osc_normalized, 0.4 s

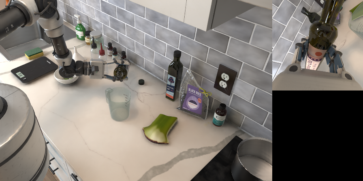R 628 -52 1063, 72 -67 -18, -37 -15 -92, 60. Camera -92 -678 1738, 61 47 -64, 61 -79 0

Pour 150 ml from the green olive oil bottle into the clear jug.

[0.009, 0.006, 0.015, 0.139, -0.205, 0.001, 0.17]
